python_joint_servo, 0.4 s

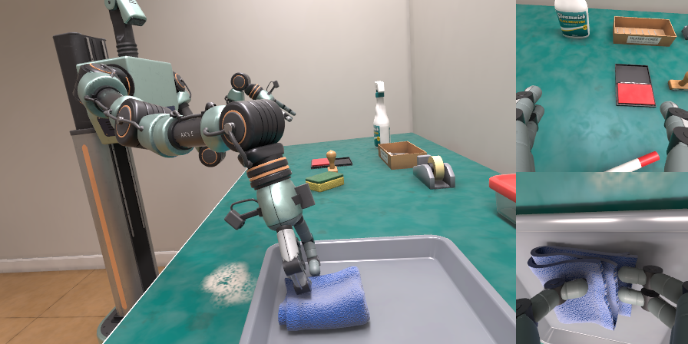R joints 57 39 30 17 -75 -123, 614 -675 21, 25 -22 -94, 2 98 -22, 29, tips 0 -22 129, 12 24 131, -12 24 130. L joints 19 0 136 0 -107 90, 541 238 182, 74 0 -67, 0 -100 0, 126, tips 0 75 145, 12 -74 147, -12 -74 147. Torso joints 532. Camera 647 -1089 282, -19 96 -22, 98 16 -13
right.servo_j([0.999, 0.687, 0.529, 0.304, -1.301, -2.151])
right.gripper.move(0.029)
right.move_thumb(0.000, -0.022, 0.129)
right.move_index(0.012, 0.024, 0.131)
right.move_middle(-0.012, 0.024, 0.130)
left.servo_j([0.333, 0.000, 2.366, -0.003, -1.862, 1.570])
left.gripper.move(0.126)
left.move_thumb(0.000, 0.075, 0.145)
left.move_index(0.012, -0.074, 0.147)
left.move_middle(-0.012, -0.074, 0.147)
torso.move(0.532)

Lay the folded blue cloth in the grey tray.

right.gripper.move(0.019)
right.move_thumb(0.000, -0.020, 0.129)
right.move_index(0.012, 0.016, 0.131)
right.move_middle(-0.012, 0.016, 0.130)
